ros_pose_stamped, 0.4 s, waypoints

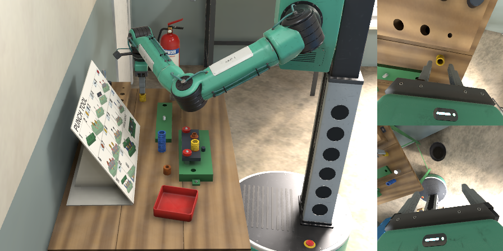R 478 -244 335, 0 0 -100, 0 -100 0, 110. L 631 83 58, 0 1 -100, 17 -99 -1, 42. Base. Camera 234 1751 962, 11 -84 -53, -99 -14 2
right_pose: {position: {x: 0.4778, y: -0.2437, z: 0.3355}, orientation: {x: -1.000, y: 0.000, z: 0.001, w: 0.001}}
right_gripper: {position: 0.1100}
left_pose: {position: {x: 0.6314, y: 0.0832, z: 0.0583}, orientation: {x: -0.996, y: -0.084, z: 0.001, w: 0.003}}
left_gripper: {position: 0.0418}
base: {forward: 0.0000, left: 0.0000, turn_left: 0.000}

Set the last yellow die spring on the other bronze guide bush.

right_pose: {position: {x: 0.4776, y: -0.2429, z: 0.3358}, orientation: {x: -1.000, y: 0.000, z: 0.001, w: 0.001}}
left_pose: {position: {x: 0.6325, y: 0.0840, z: 0.0263}, orientation: {x: -0.996, y: -0.084, z: 0.000, w: 0.001}}
base: {forward: 0.0000, left: 0.0001, turn_left: 0.000}
